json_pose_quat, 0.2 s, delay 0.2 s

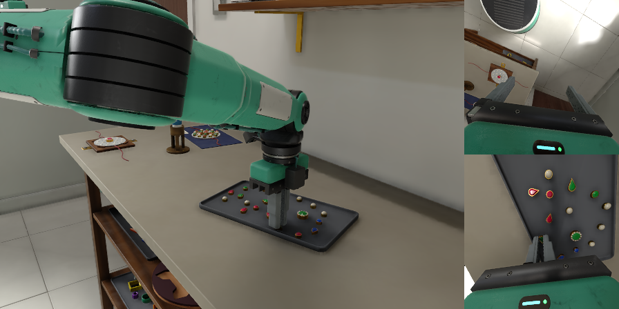R 489 -566 823, 0 0 -100, 100 -7 0, 9. L 426 390 1112, 0 0 -100, 0 100 0, 110. Base. Camera -57 -948 1174, 70 64 -32, 67 -74 0
{"right": {"position": [0.489, -0.566, 0.823], "rotation": [0.001, -0.732, -0.682, 0.002], "gripper": 0.009}, "left": {"position": [0.426, 0.390, 1.112], "rotation": [0.001, 0.001, -1.000, 0.000], "gripper": 0.110}, "base": [0.000, 0.000, 0.000]}

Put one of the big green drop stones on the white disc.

{"right": {"position": [0.497, -0.568, 0.822]}}
